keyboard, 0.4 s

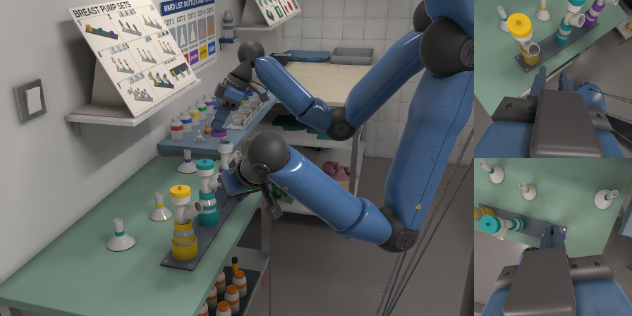R -69 438 1294, -46 89 -6, -13 0 99, 5. L -25 480 925, -33 71 63, 89 0 46, 28. Base. Camera 1485, -1 39 92, 100 2 0

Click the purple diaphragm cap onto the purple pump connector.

R> d15 f10 s12 e2 x5
